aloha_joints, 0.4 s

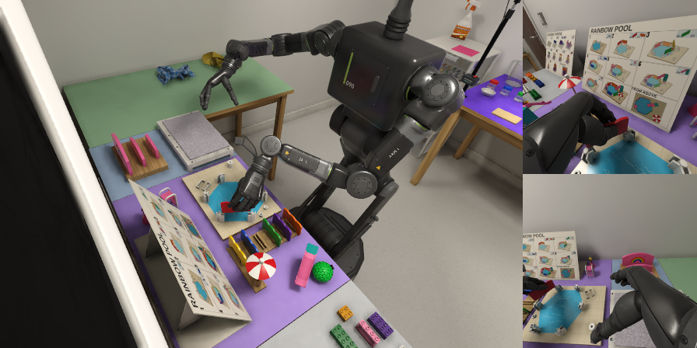R joints -17 64 19 121 74 -50 47, 409 -331 263, 16 62 -76, 97 -25 0, 96, tips 15 -12 123, 21 106 124, 4 106 125, -13 107 122, -28 104 102. L joints 33 -2 -51 80 -25 -87 111, 548 -4 110, 46 -22 -86, -58 -81 -10, 2, tips 15 -38 125, 21 -56 126, 4 -55 125, -13 -52 122, -27 -51 109. Torso joints 381. Base. Camera 884 550 884, -45 -56 -70, -82 56 8
[0.571, -0.041, -0.884, 1.395, -0.435, -1.518, 1.941, 0.02, 0.015, -0.038, 0.125, 0.021, -0.056, 0.126, 0.004, -0.055, 0.125, -0.013, -0.052, 0.122, -0.027, -0.051, 0.109, -0.298, 1.121, 0.331, 2.109, 1.297, -0.876, 0.826, 1.00, 0.015, -0.012, 0.123, 0.021, 0.106, 0.124, 0.004, 0.106, 0.125, -0.013, 0.107, 0.122, -0.028, 0.104, 0.102, 0.381, 0.000, 0.000, 0.000]

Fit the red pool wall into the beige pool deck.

[0.599, -0.026, -0.936, 1.365, -0.406, -1.515, 1.985, 0.01, 0.015, -0.048, 0.122, 0.020, -0.050, 0.124, 0.004, -0.055, 0.125, -0.013, -0.051, 0.122, -0.028, -0.052, 0.109, -0.298, 1.122, 0.333, 2.110, 1.299, -0.877, 0.827, 1.00, 0.015, -0.012, 0.123, 0.021, 0.106, 0.124, 0.004, 0.106, 0.125, -0.013, 0.107, 0.122, -0.028, 0.104, 0.102, 0.381, 0.000, 0.000, 0.000]
